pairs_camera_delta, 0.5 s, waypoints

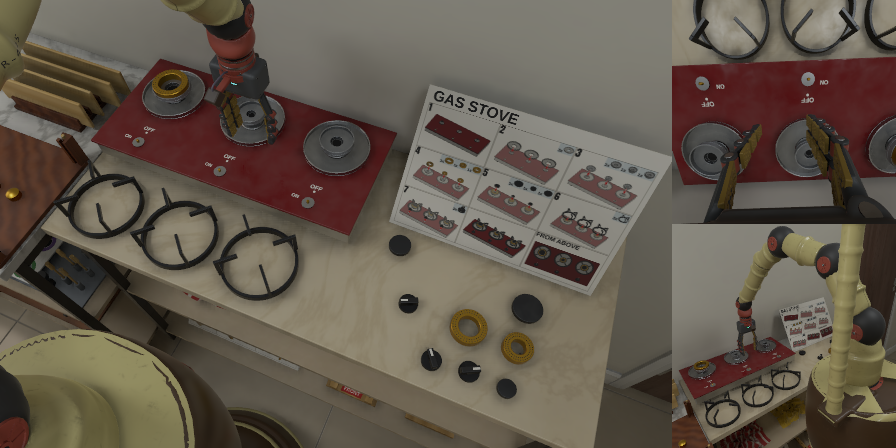R -170 -193 1021, 0 50 87, -92 -34 20, 72. Base. Camera 1790, -1 -50 -87

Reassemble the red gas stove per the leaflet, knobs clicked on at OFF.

position x=+153 y=+112 z=-56 rotation rx=-0.3 ry=+0.4 rz=-0.2
